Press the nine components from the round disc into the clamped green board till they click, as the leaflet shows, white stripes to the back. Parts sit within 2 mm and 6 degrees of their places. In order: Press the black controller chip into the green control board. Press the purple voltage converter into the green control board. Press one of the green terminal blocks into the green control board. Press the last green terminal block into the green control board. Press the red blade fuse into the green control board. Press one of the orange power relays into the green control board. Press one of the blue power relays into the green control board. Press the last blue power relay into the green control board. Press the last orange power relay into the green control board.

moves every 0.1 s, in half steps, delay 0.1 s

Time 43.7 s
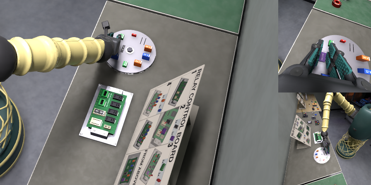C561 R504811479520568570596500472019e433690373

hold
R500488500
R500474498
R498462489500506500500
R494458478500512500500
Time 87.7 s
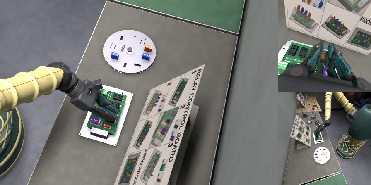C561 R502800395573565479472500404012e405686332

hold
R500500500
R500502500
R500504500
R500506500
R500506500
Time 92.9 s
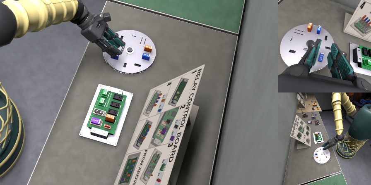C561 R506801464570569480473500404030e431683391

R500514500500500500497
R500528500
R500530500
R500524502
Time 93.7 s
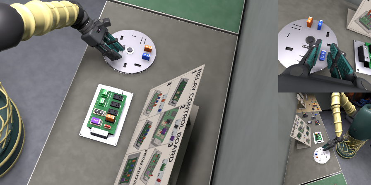C561 R506809464570569480473500404027e435687393

R498500500500500500473
hold
hold
hold
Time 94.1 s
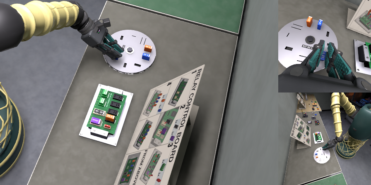C561 R506809464570569480473500404012e435687393

hold
hold
R500488500
R500474498
R499462484
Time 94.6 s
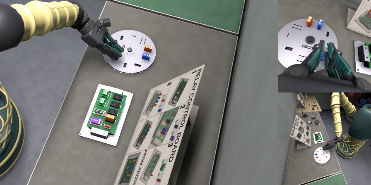C561 R506808464570569480473500404012e435687393

R499456465
R500458445
R499466430
R499476422e467480435
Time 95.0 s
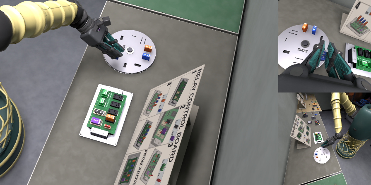C561 R506799457570569480473500404012e429681384

R499484418e467484435
R500490414
R499494410
R499494403
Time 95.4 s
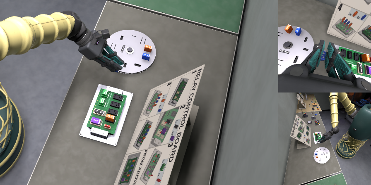C561 R505796439570569480473500404012e422678369

R499496403
R499500412
R501506420498502500500
R500512436
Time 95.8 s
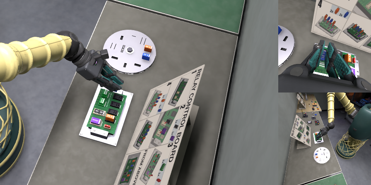C561 R505795418570569481473500404012e414679351

R498514451
R498514461
R499512467
R499510475
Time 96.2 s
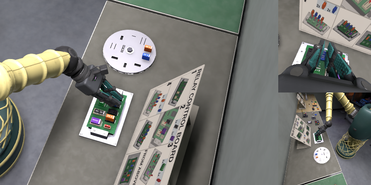C561 R505798406570569480472500404012e411682342

R500506482
hold
R500500498
hold
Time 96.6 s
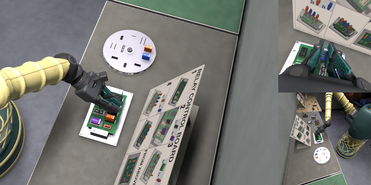C561 R505800402570569480472500404012e409684339

hold
R500500500
R500502500
R500504500
R500506500
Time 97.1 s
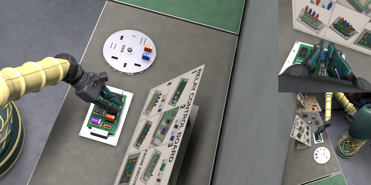C561 R505800402570569479472499404012e410684339

R500508500
R500506502
R500504502
hold
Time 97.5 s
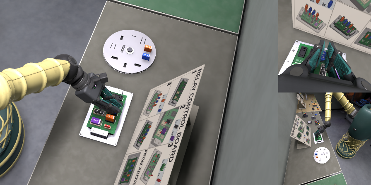C561 R505802402570569479472500404012e410685339

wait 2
R500498500
R500500500
R500508500
R500514500
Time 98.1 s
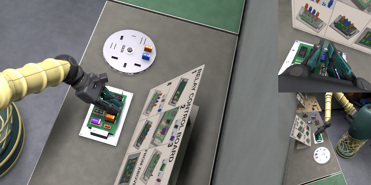C561 R505802402570569480472500404012e411685339

R500516500
R500518500502500502500
R500508500
R500498500
